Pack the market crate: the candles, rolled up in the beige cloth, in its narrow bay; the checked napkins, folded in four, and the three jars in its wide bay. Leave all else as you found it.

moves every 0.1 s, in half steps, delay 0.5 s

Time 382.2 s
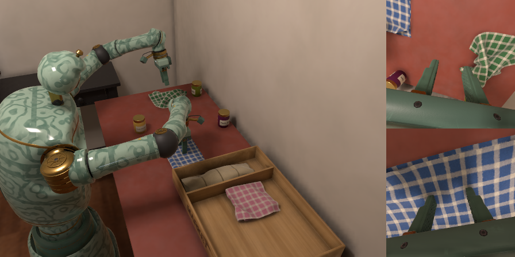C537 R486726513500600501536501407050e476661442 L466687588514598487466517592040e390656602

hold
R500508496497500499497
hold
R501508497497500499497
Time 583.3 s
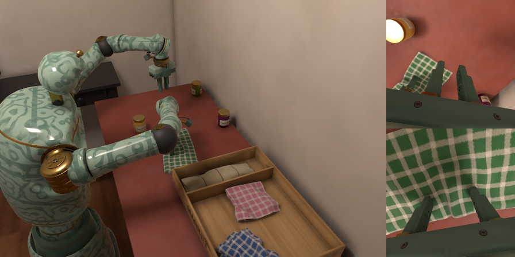C537 R474726512500600500521500402062e476655441 L465685567500600500576500565022e399642594

R499508498497500499497
hold
R499508498499500498497
hold
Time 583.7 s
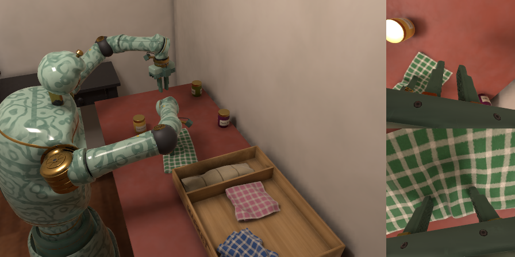C537 R474726512500600501520501402059e476656441 L465685567500600500576500565022e399642594

R498508497498500501497
hold
R499508498497500499497
hold
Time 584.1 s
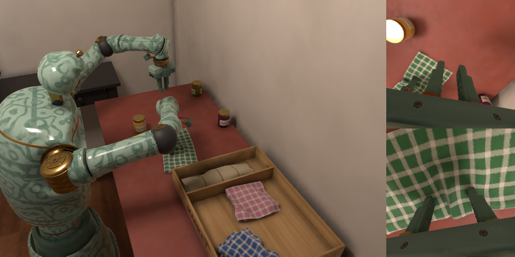C537 R474726512500600501520501402054e476656441 L465685567500600500576500565022e399642594

R501508497500500500497
hold
R500508496497500499497
hold
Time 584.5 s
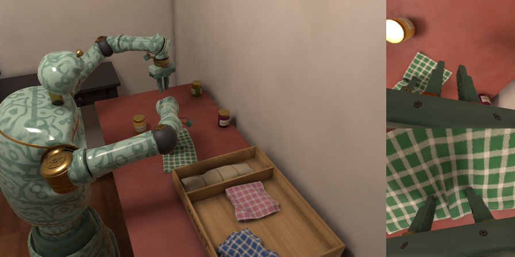C537 R474726512500600501520500402048e476656441 L465685567500600500576500565022e399642594

R499508498498500501497
hold
R501508497499500498497
hold
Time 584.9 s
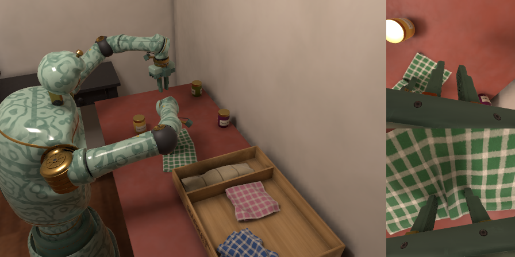C537 R474726512500600501520501402043e476656440 L465685567500600500576500565022e399642594

R499508498497500499497
R499508498498500501500
R501508497498500501497
hold
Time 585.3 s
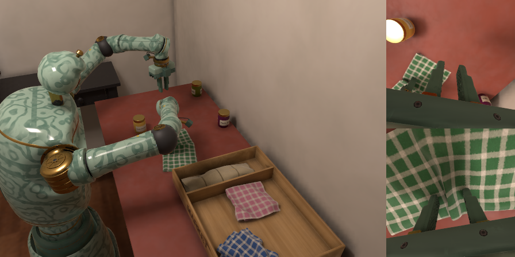C537 R474726512500600501520501402037e476656441 L465685567500600500576500565022e399642594

R501508497499500498497
hold
R501508497497500499497
hold
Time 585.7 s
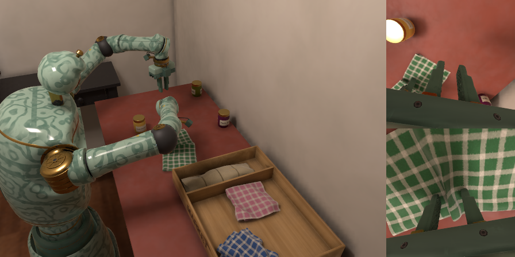C537 R474726512500600501520501402032e476656441 L465685567500600500576500565022e399642594

R499508498500500500497
hold
R500508496498498501497
hold
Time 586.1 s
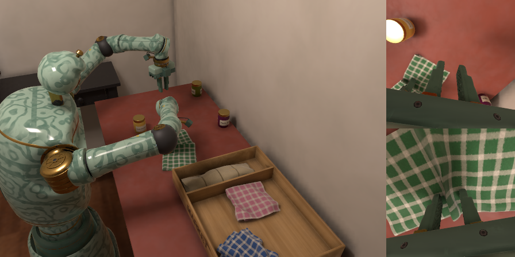C537 R474726512500600500520500402027e476656441 L465685567500600500576500565022e399642594

R499508498499500498497
hold
R499508498500500500497
R499508498498500501500
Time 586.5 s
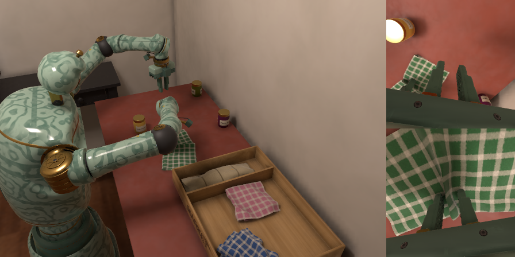C537 R474726512500600501521501402021e476656441 L465685567500600500576500565022e399642594

R499508498498500501497
hold
R501508497499500498497
hold
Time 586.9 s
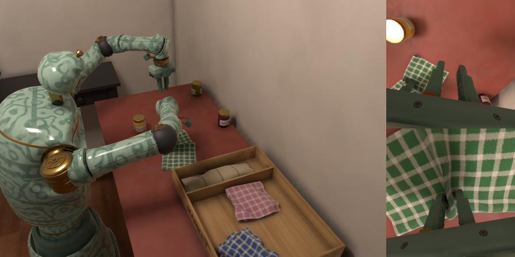C537 R474726512500600501521501402017e476656441 L465685567500600500576500565022e399642594

R499508498500500500497
hold
R499508498498500501497
hold
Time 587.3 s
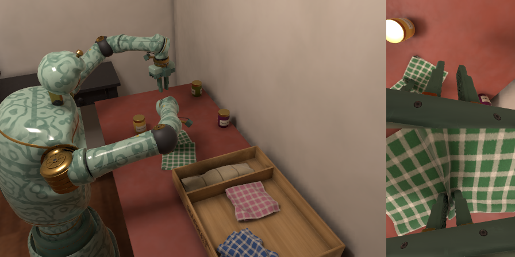C537 R474726512500600500521500402012e476656441 L465685567500600500576500565022e399642594

hold
hold
hold
hold
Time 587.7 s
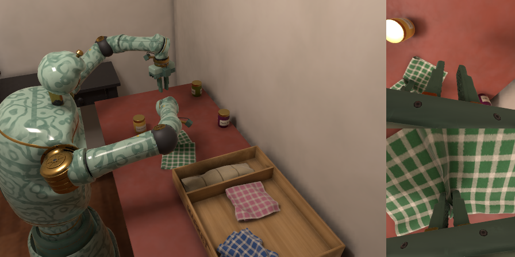C537 R474726512500600500521500402004e476656441 L465685567500600500576500565022e399642594

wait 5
R499506498
hold
hold
hold
R499506498500500500497
hold
hold
R499506498499500498504
R499506498499500498504
hold
hold
hold
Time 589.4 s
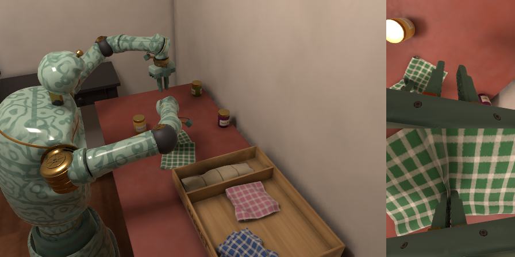C537 R474726512500600500520500402003e476656441 L465685567500600500576500565022e399642594

R499492498500500504500 L499502498494502497540
R499476498498500508500 L498506497487506494540
R500462500498500508500 L497508495482508492540
R498460501498500508500 L494506494482508492529
R499460498497500511500 L496506493482508492500
R499460498497500511500 L497506495482508492500
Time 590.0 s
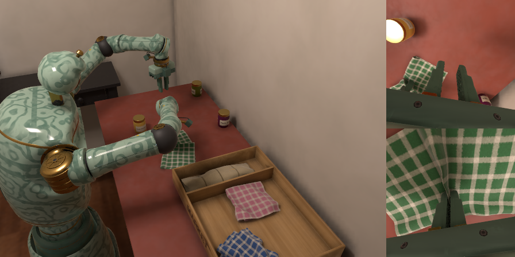C537 R474726511499600500520500402003e476655441 L465685567501600499576500565030e398643594

R500456500496500514500 L497508495482508492500
R500452500497500515500 L496508493482508490500
R500452500496500516500 L496508493481508488500
R500452500496500516500 L497510495481508491500
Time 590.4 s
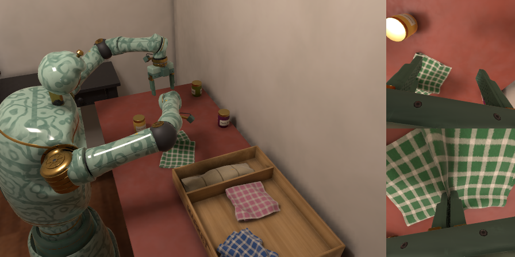C537 R474718511493600498521500402002e475652441 L465687566506599486580504560090e395648598

R501452502496500516500 L497510495481508491500
R500452500497500518500 L497508495482506490500
R500454500496500516500 L497508495482506490500
R502454499495500515500 L497508495481508488500
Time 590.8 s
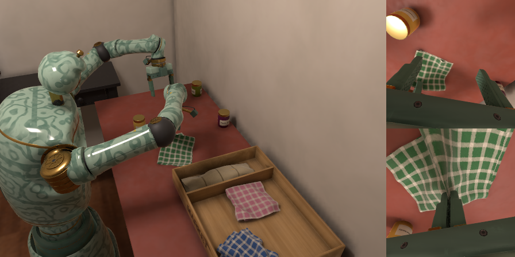C537 R474710512484599497521500402002e474649441 L464688565510596474583506555090e392652600

R500456500496500514500 L497510495481508488500
R500456500496502514500 L497510495481506488500
R500454500496500514500 L496510493482506490500
R502456499496500514500 L496508493482506490500
